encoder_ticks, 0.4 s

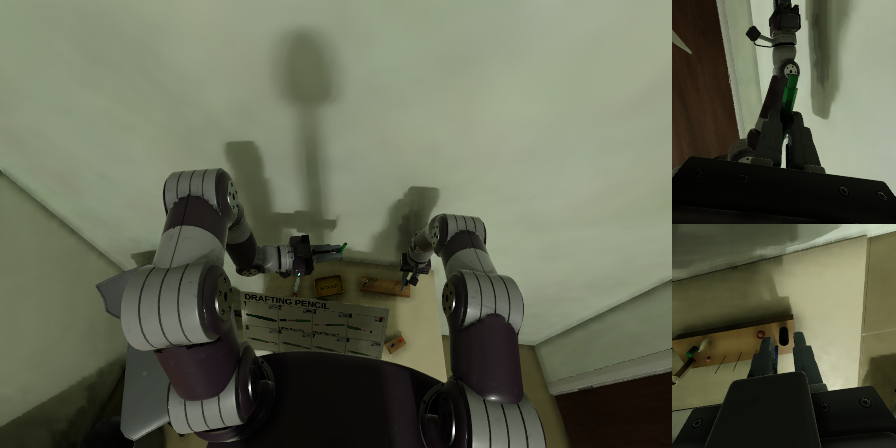R joints 1 73 19 63 0 25 0, 523 -199 80, 1 0 -100, -2 -100 0, 23. L joints 15 23 52 100 -84 -77 -11, 413 59 363, 36 -91 -21, 92 30 26, 12. Torso joints 862. Base. Camera 19 10 972, 63 8 -78, 13 -99 0
2063,2877,2262,2759,2047,2333,2045,23,2219,2310,2640,3191,1087,1168,1926,12,862,0,0,2048

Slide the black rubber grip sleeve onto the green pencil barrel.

2059,2912,2253,2731,2043,2346,2051,23,2219,2310,2640,3191,1087,1168,1926,0,862,0,0,2048
